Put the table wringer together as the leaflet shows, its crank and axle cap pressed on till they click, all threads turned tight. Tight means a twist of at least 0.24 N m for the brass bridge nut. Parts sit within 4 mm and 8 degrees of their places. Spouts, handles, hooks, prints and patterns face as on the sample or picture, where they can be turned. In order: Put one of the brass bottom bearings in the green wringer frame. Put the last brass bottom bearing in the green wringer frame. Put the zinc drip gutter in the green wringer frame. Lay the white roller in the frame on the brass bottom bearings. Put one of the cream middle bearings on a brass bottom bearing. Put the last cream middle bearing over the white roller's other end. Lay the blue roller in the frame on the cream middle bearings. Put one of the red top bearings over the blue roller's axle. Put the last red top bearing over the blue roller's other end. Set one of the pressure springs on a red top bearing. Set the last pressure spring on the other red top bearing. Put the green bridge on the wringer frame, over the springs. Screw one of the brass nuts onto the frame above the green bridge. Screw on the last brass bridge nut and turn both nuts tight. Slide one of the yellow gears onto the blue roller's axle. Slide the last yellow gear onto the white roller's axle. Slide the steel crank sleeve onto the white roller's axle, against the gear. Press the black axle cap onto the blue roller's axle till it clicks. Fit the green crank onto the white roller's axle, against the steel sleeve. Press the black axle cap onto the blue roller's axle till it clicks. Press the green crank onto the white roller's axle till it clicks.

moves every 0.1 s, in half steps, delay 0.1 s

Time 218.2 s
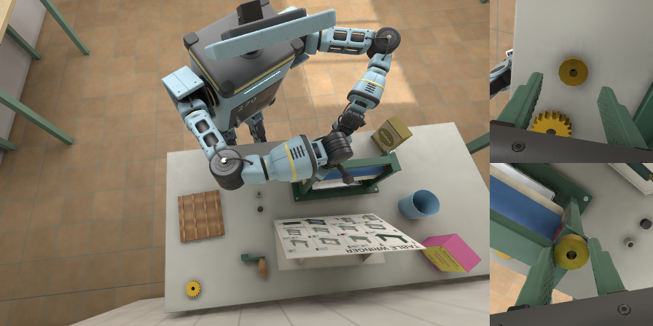C568 R558708323499600500438499422034e483664312 L600760379500600499511499401058e628676445

R501506499
R501512499
R501512499
R501510499
hold
hold
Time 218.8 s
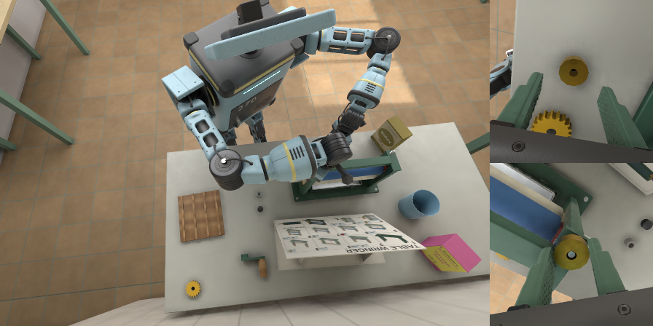C568 R558709323499600500438499422034e483665312 L600760379500600499511499401058e628676445

hold
L504516496501502499500
L507532496e498508487
L506536497
L504530498
L501524499
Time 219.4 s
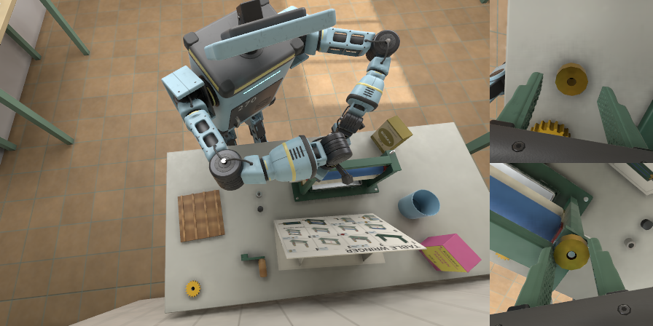C568 R558709323499600500438499422034e483665312 L601766378501600500510500401058e627678442

L501516499
hold
hold
L501500499500500500492
hold
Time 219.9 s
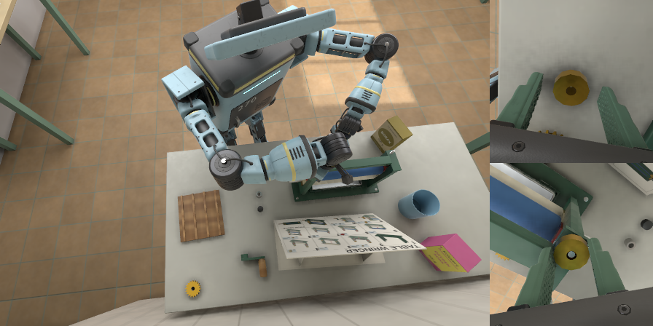C568 R558709323500600500438499422034e483665312 L601769378501600500510500401058e627680442

hold
L501500499500500500492
hold
L501500499500500500492
hold
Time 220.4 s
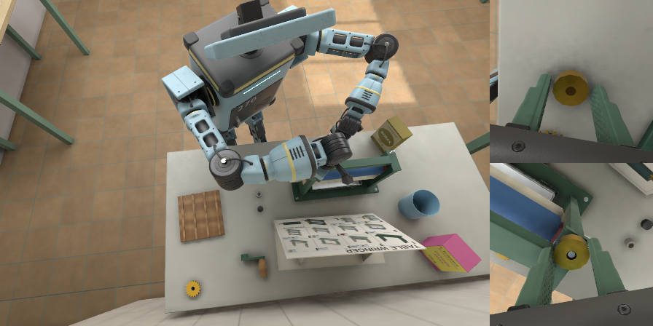C568 R558709323500600500438499422034e483665312 L601769378501600500510500401035e627680442

L500500500500500500492
hold
L501500499
hold
L501500499500500500492
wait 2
L500478500500498500500
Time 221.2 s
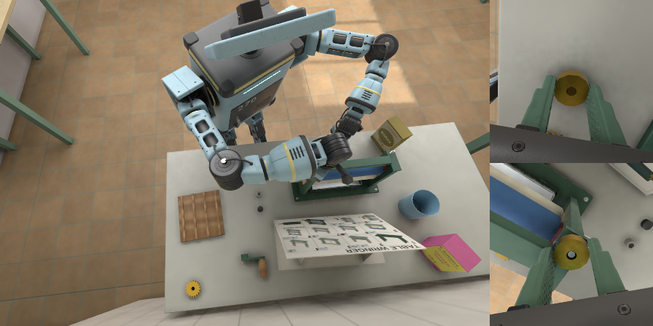C568 R558709323500600500438499422034e483665312 L601769378501600500510500401032e627680442

L501454499500494500500
L510428490500486500500
L518408484500478500500e499454510
L522400480500476500500e496450507
L522402477501476499500e494456503
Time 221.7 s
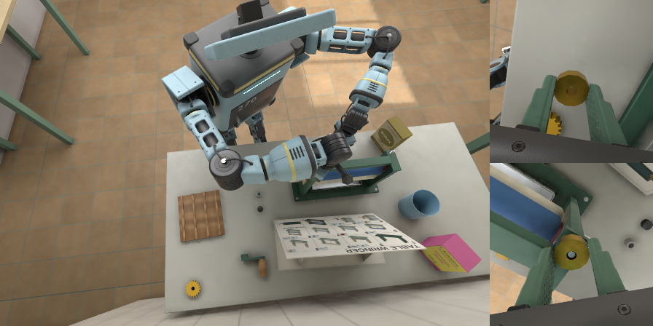C568 R558709323499600500438499422034e483665311 L603751376501600499523499403032e627670445

L525400474500474500500e491458497
L528404474501474501500e491462495
L530404471501474501500e490460493
L533408468500474500500
L537410464500474500500
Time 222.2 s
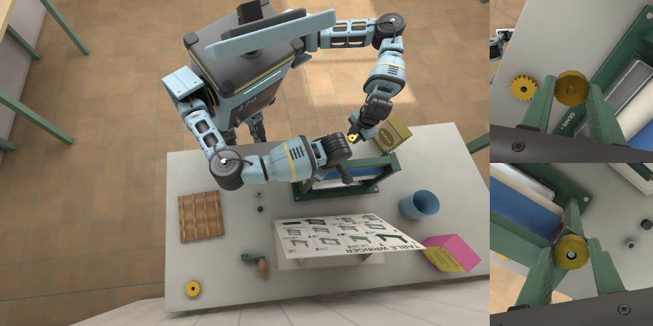C568 R558709323499600500438499422034e483665312 L610724369500600500546500411032e625659444

L541414459501476499500
L548420455501476499500
L554426449500474500500
L559434443499474499500
L562448440500476497500
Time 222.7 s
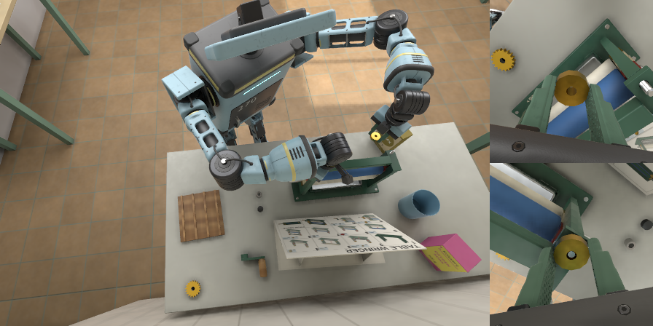C568 R558709323499600500438499422034e483665312 L622702358499600500566500425032e619652432

L561474442501476499500
L552502450500480500500
L533522471499486499500
L512530490499492499500
L504526498
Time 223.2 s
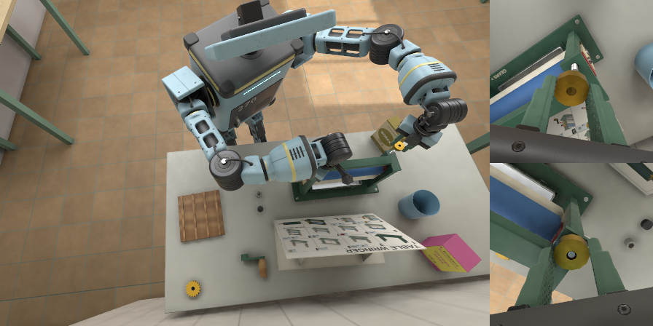C568 R558709323500600500438499422034e483665312 L634699346500600500578500437032e614654420

L503520500
hold
L501506499
L501502499
hold
